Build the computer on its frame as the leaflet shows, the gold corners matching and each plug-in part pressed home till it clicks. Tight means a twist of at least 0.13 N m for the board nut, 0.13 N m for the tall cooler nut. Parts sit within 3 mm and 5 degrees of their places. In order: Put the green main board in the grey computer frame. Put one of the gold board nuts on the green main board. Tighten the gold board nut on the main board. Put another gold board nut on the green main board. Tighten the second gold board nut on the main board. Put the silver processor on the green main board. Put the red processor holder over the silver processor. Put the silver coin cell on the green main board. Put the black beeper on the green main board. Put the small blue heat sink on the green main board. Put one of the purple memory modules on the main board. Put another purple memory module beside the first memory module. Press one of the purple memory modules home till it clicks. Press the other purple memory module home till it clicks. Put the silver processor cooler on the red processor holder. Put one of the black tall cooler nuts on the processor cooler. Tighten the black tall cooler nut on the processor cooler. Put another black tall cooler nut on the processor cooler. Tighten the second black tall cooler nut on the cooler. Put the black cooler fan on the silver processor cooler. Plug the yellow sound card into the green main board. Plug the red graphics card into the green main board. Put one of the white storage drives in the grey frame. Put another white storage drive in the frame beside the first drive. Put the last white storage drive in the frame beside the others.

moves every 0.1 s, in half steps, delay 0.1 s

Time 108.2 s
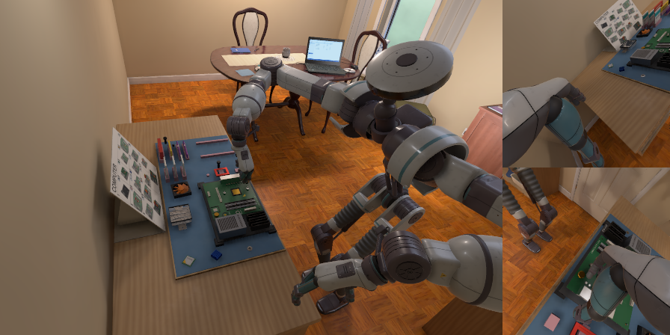C539 R511715504484593534538538416048t522509653i521603655m509554592e538629610 L564677341500600499600500500119t522514652i530370654m506370654e702612318

R544502546
R508508549i500502500
R480514527
R472508501
R480504487
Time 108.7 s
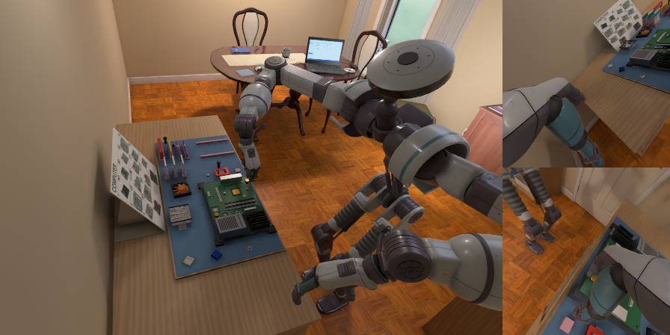C539 R514717511485593534539537416050t522510653i524606655m509554592e543629616 L565676341500600499600500500119t522514652i530370654m506370654e702611318

R481502486
R478502488
R475502495i496497500
R473502499i496493500
R476502504i497490500
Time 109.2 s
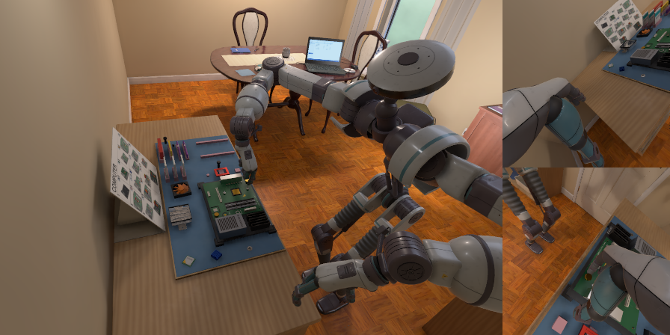C539 R510717508485593534539537416054t522509653i521614654m509554592e540629613 L565677340500600499600500500119t522514652i530370654m506370654e702611318

R478500507i499488500
R479496497i501488501
R484490482i501489501
R518490469e481490479
R551492469i501503500e492490491
